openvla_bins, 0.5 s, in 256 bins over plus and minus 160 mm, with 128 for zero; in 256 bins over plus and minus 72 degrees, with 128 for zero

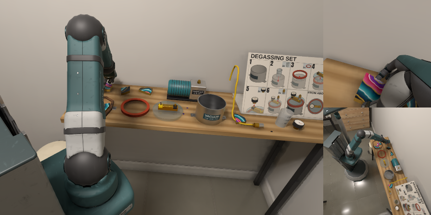R -302 -119 1114, -39 66 64, 33 -55 77, 35, tips 15 13 124, 16 81 125, 6 44 66. Camera 610, 6 -80 -59

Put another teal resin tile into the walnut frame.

117 159 54 127 125 127 53 128 128 128 128 128 128 128 129 126
